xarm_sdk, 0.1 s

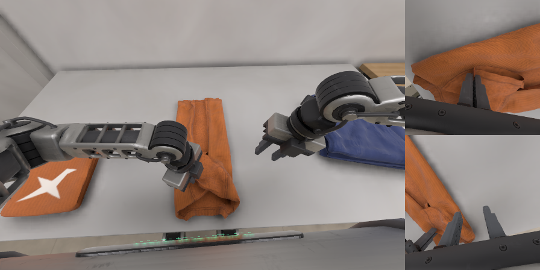R 293 -194 912, 7 20 -98, -34 -92 -21, 38. L 266 16 832, -1 -14 -99, 89 -46 6, 2. Base. Head -4 55. Camera 112 -5 1273, 57 -4 -82, -7 -100 0
right.set_servo_cartesian([293.3, -194.1, 911.6, -167.9, 0.0, -20.3])
right.set_gripper_position(297)
left.set_servo_cartesian([265.6, 16.4, 832.3, 176.6, 7.3, 62.4])
left.set_gripper_position(19)
base.move(0.0, 0.0, 0.0)
head.move(-4.0, 54.9)

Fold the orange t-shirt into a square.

right.set_servo_cartesian([293.3, -194.2, 911.6, -167.9, 0.0, -20.3])
left.set_servo_cartesian([265.9, 21.4, 834.3, 176.6, 7.3, 62.3])
left.set_gripper_position(0)
base.move(-0.2, 0.0, 0.0)
head.move(-4.0, 54.8)
